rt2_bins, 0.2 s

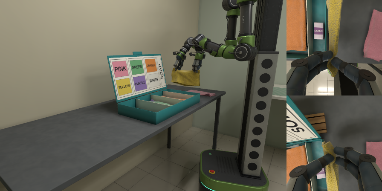R 476 -99 235, 28 -16 -95, -44 -90 2, 0, tips 0 -8 141, 12 7 144, -12 7 145. L 314 -20 235, 15 -5 -99, -43 -90 -2, 0, tips 0 3 141, 12 -11 145, -12 -15 144. Base. Camera 291 1541 399, 27 -93 -23, -96 -28 0

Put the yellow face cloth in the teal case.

0 128 129 128 128 128 128 255 128 128 128 128 128 128 128 128 128 128 129 128 128 128 128 255 128 128 128 128 128 128 128 128 128 119 136 139
